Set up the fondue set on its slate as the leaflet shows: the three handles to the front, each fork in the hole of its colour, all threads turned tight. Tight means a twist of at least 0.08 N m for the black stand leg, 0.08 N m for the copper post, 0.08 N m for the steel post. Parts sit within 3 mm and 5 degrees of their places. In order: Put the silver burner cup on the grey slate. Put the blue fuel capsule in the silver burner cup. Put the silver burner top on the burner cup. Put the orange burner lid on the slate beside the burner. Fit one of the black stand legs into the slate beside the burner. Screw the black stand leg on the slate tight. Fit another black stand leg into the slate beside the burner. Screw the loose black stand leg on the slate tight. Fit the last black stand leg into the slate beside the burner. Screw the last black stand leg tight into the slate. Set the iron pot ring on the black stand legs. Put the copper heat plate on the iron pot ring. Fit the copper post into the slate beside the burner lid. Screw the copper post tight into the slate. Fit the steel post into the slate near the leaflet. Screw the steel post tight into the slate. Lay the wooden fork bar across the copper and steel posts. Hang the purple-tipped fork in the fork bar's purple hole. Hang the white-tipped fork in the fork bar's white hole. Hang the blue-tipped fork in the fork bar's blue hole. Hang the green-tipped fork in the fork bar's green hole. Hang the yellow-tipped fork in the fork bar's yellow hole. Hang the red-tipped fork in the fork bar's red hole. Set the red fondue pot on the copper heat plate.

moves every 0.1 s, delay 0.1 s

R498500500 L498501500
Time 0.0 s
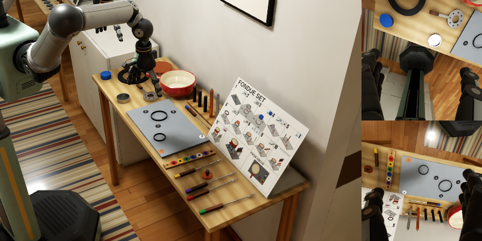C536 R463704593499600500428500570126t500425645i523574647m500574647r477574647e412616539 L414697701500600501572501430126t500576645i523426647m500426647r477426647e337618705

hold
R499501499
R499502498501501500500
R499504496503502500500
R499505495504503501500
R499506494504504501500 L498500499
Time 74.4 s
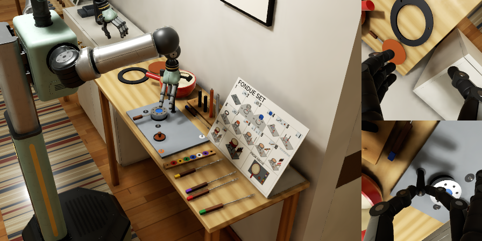C536 R486756654499600499458499409010t500483644i523589640m500511646r477589639e483655586 L409729769533594491415533541088t500554645i523448647m500448647r477448647e314668759

R501501498500560500500t500514494i500495503m500482491r500493504e501505501
R501501497500559500500i500495503m500482492r500493504e499498502
R500500497499559500500i500495502m500483492
R500500497499558500500t500513495i500497501r500496502e499497503
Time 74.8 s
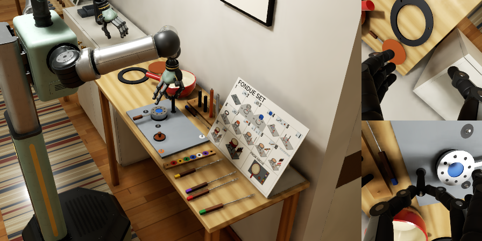C536 R486756655499600500403499475010t500484644i523584643m500512646r477581644e483657586 L409729769533594491415533541088t500554645i523448647m500448647r477448647e314668759

R500501497500559500500
R500501497500559499500i500496502e499497503
R500500496500558500500e499497502
R499501496499559500500t500512495r500499500e499498503
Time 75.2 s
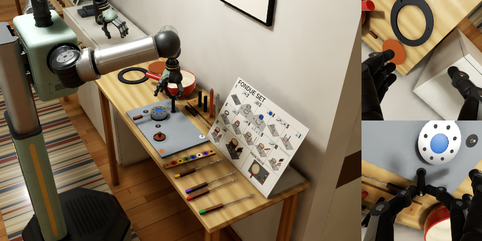C536 R487756655500600500419500559010t500484644i523580644m500512646r477579645e484657586 L409729769533594491415533541088t500554645i523448647m500448647r477448647e314668759

R499501497500559500500e499498502
R499500497500559500500m500483492
R499501497500559500500e499497503
R499501497500558501500
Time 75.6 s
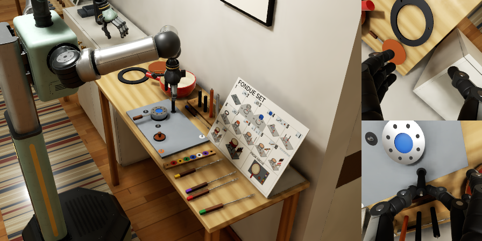C536 R487756655500600500494500600010t500485644i523578645m500513646r477578645e484658586 L409729769533594491415533541088t500554645i523448647m500448647r477448647e314668759

R499500497500558500500e500500501
R499501497500556500500m500481492e499497502
R499501498500546500500
R499500498500532500500
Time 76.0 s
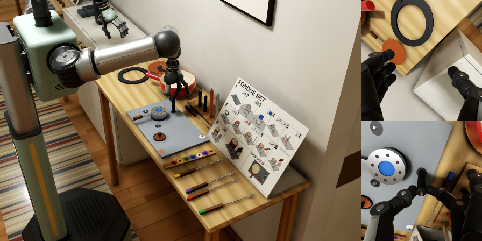C536 R487756654500600500570501571010t500485644i523578645m500513646r477578645e483657586 L409729769533594491415533541088t500554645i523448647m500448647r477448647e314668759

R499500498500517500500
Rt500510496m500484493
Rt500509497m500486495
Rt500504498i500499500m500492497r500499500
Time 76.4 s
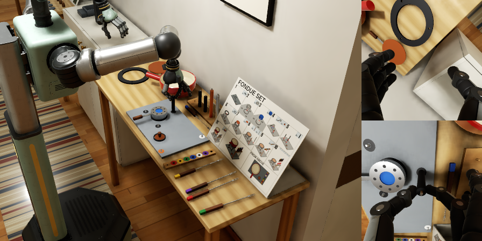C536 R487756654500600499584500554011t500484644i523578645m500513646r477578645e484659586 L409729769533594491415533541088t500554645i523448647m500448647r477448647e314668759

Rt500503499m500494498
Rt500501499i500501500m500498499r500501500
R499500499500498501500t500501500i500501500m500499500r500501500
R499500499500489500500t500499500m500500499
R499500499500477500500e498493504
R499500499500461500500t500499500m500500499
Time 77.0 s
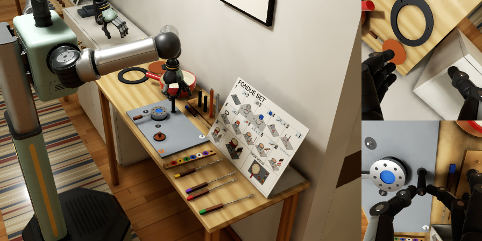C536 R487756654500600499580501560013t500483645i523578645m500515646r477578645e484658586 L409729769533594491415533541088t500554645i523448647m500448647r477448647e314668759

R500500499500449500500t500498500m500501500e496487505
R499501499500444500500m500501500
R499500498500442500500
R499501498500441500500e495485505
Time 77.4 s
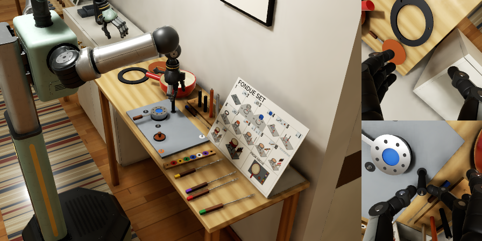C536 R487755654499600499533501594016t500482645i523578645m500516646r477578645e482654587 L409729769533594491415533541088t500554645i523448647m500448647r477448647e314668759

R499501499500442500500
R499500499500442500500
R499500499500442500500
R500501498500442500500i500512493m500501500r500512494e498494502
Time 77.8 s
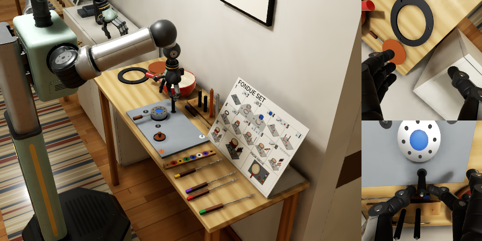C536 R486755654500600499440501580018t500481645i523578645m500516646r477578645e480648589 L409729769533594491415533541088t500554645i523448647m500448647r477448647e314668759

R500501498500443501500t500499500i500517490m500502500r500514492
R500501498500443501500i500518489r500514492e500500500
R500500498501442500500i500513491r500513491
R499501498501442500500i500509493r500511491e500501499
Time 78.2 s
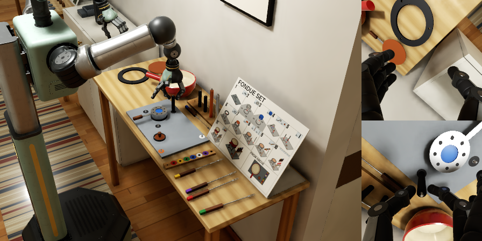C536 R486755654499600499400499506019t500481645i523593637m500518646r477590639e480647590 L409729769533594491415533541088t500554645i523448647m500448647r477448647e314668759

R499500498500442500500r500508493e500500501
R500501498500442500500i500504496r500505496e500501501
R500501499500442500500i500502498
R500501499500442500500i500502498e500500501
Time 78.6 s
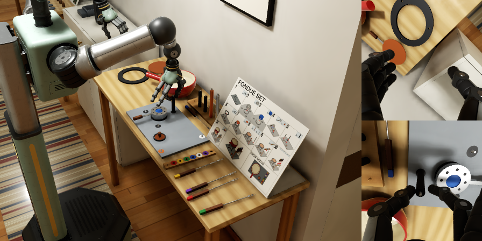C536 R486755654499600499431499428020t500480645i523601631m500518646r477601630e480647589 L409729769533594491415533541088t500554645i523448647m500448647r477448647e314668759

R500499499501443500500i500503497
R500501498501443500500e500500499
R500501499500442500500e500501501
R500501499500442500500i500502498e501503501
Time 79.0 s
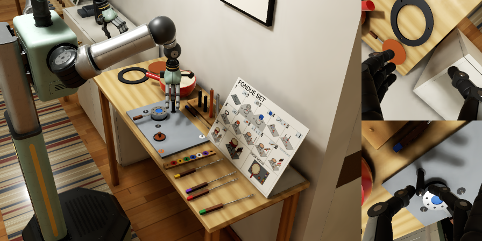C536 R487755654499600499511500401020t500480645i523600631m500518646r477602630e480646589 L409729769533594491415533541088t500554645i523448647m500448647r477448647e314668759

R500500499500444500500
R500501498500455500500e500500500
R500500499501468500500
R500501499501483500500
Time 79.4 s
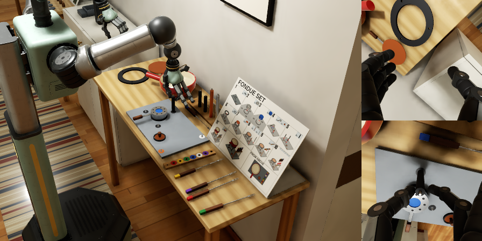C536 R487755654499600499578500438020t500480645i523599632m500518646r477602630e480647590 L409729769533594491415533541088t500554645i523448647m500448647r477448647e314668759

Rr500500499
hold
R499500499r500501499
Rr500504496
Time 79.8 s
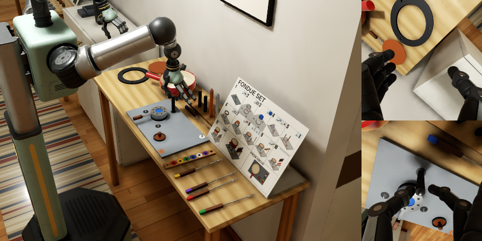C536 R487756654499600500587500450020t500480645i523599632m500518646r477600631e480647589 L409729769533594491415533541088t500554645i523448647m500448647r477448647e314668759

Rr500504496
hold
R500500498r500504497
hold
Rr500503497
Rr500501499
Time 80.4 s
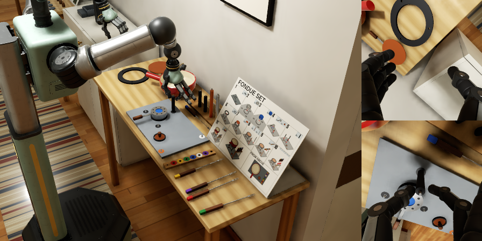C536 R487755654499600500586500450020t500480645i523599632m500518646r477602630e480646589 L409729769533594491415533541088t500554645i523448647m500448647r477448647e314668759

hold
R500501499t500503500m500498500
R499502500t500505500m500496500
R499502500
Rt500499500m500496501
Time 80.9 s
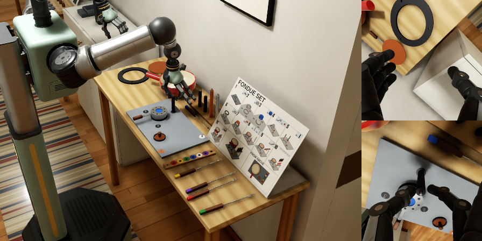C536 R487755654499600500586500450018t500482645i523599632m500517646r477603629e480647589 L409729769533594491415533541088t500554645i523448647m500448647r477448647e314668759

R500501499500506500500t500502499m500498499r500499501
R500501498500517500500t500508497i500501499m500490496r500496504
R500501498500531500500t500515494i500498501m500481491r500494505
R499501498500545500500t500517493i500495504m500478489r500494505
